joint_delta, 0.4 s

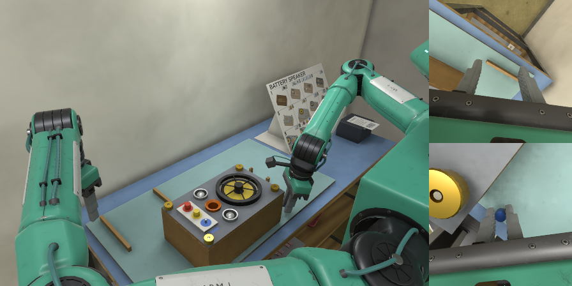R joints 100 30 -110 133 -103 68 55, 394 -57 47, 11 13 -99, 76 -64 0, 16. L joints 110 63 -100 88 99 -99 -42, 603 463 222, 0 -1 -100, 92 40 0, 56. Torso joints 547. Base. Camera 15 618 716, 62 -59 -51, -69 -72 0

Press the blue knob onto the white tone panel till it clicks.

R591512588498658546465484 L500500500499500499500500 B500500500
